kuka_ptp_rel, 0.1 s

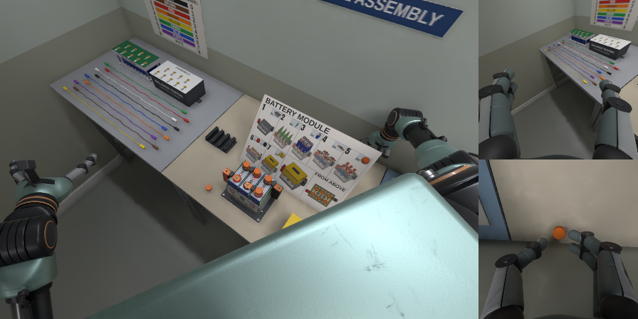R joints 4 53 46 58 -64 -73, 345 -703 52, 5 -7 -100, 80 60 0, 31, tips 0 -24 146, 12 23 147, -12 23 147. L joints -13 17 135 0 -55 92, 530 281 349, 93 4 -37, -5 -97 -25, 126, tips 0 75 145, 12 -74 147, -12 -74 147. Torso joints 935. Base. Camera 115 -28 801, 47 -20 -86, -39 -92 0

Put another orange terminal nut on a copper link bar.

R: PTP_REL {A1 1.79, A2 -1.05, A3 -2.44, A4 -1.14, A5 0.61, A6 -1.32}
R: GRIP(30.2)
